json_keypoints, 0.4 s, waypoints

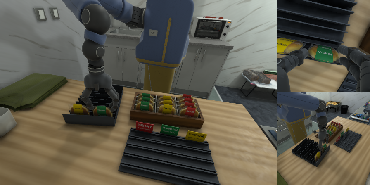R 780 -131 96, 0 -1 -100, -41 91 -1, 74, tips 0 -49 177, 15 43 178, -15 51 178. Base. Camera 1167 160 503, -79 -23 -57, -31 95 5
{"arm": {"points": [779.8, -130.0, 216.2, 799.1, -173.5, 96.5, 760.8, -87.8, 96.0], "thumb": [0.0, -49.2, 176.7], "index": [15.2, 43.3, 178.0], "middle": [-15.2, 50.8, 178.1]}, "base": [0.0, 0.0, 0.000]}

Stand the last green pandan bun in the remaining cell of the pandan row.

{"arm": {"points": [780.0, -130.3, 222.2, 796.6, -167.6, 102.4, 763.7, -94.1, 102.0], "thumb": [0.0, -45.1, 176.7], "index": [15.2, 45.5, 178.0], "middle": [-15.2, 45.3, 178.1]}}
